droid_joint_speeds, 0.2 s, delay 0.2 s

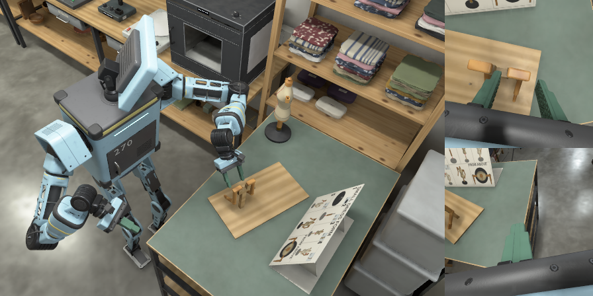R joints 37 46 -1 141 -123 90 23, 425 -260 304, 74 34 -58, 41 -91 0, 0. L joints 92 45 -77 113 -117 82 50, 516 180 225, 49 -10 -87, -27 -96 -4, 54. Torso joints 505. Base. Camera 1035 -536 1534, -40 48 -78, 74 67 3

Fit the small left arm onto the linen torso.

[0.00, 0.00, 0.00, 0.00, 0.00, 0.00, 0.00, 1.00, -0.05, -0.04, -0.03, -0.08, -0.06, -0.06, -0.02, 0.51, 0.000, 0.000, 0.000, 0.00]
